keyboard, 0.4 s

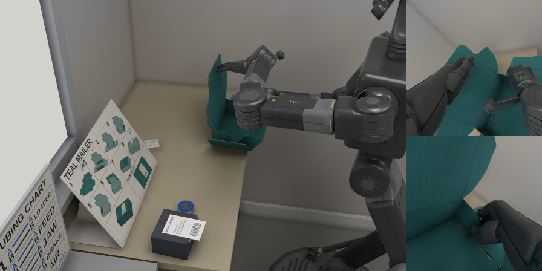R 162 1049 1647, -31 92 24, -21 -31 93, 0, tips 24 51 119, 23 62 127, 3 51 125, -12 48 121, -28 50 109. L 142 851 1512, -12 98 16, 55 20 -81, 30, tips 55 -104 74, 27 -144 97, 5 -153 102, -18 -144 98, -39 -121 88. Base. Camera 1901, 0 59 81, 100 -1 0

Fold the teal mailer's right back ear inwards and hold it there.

L> a41 f9 w11 x1 ring 0 -1 -2
